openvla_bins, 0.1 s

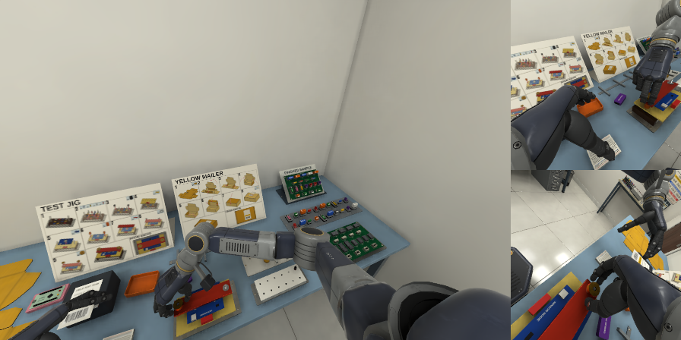R -232 403 512, 0 85 53, -81 31 -49, 33, tips 15 23 124, 24 71 126, 6 70 125, -10 41 65, -21 39 59. L -416 398 435, 53 60 60, 6 68 -73, 96, tips 15 12 123, 21 -106 124, 4 -106 125, -13 -107 122, -28 -104 102. Base. Camera 715, 0 -85 -53

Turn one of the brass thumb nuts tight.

128 128 128 128 94 106 88 128 128 128 128 128 128 128 128 128 128 128 128 128 128 128 128 128 128 128 128 128 255 128 128 128 128 128 128 128 128 128 128 128 128 128 128 128 128 128 128
